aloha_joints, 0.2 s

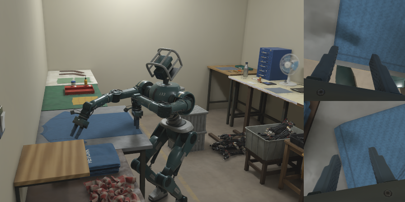R joints 94 -1 -102 22 -91 57 -155, 761 -99 862, 57 3 -82, 4 -100 -1, 46. L joints 96 18 -88 117 97 -91 73, 324 7 852, 1 1 -100, -44 -90 -1, 52. Torso joints 243. Base. Camera 1592 1495 1639, -66 -69 -29, -73 68 2
[1.683, 0.311, -1.533, 2.037, 1.688, -1.596, 1.269, 0.47, 1.636, -0.019, -1.779, 0.387, -1.582, 0.990, -2.708, 0.42, 0.243, 0.000, 0.000, 0.000]

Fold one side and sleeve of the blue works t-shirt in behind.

[1.655, 0.326, -1.561, 2.052, 1.647, -1.576, 1.266, 0.39, 1.586, -0.081, -1.756, 0.255, -1.562, 0.958, -2.808, 0.42, 0.244, 0.000, 0.000, 0.000]
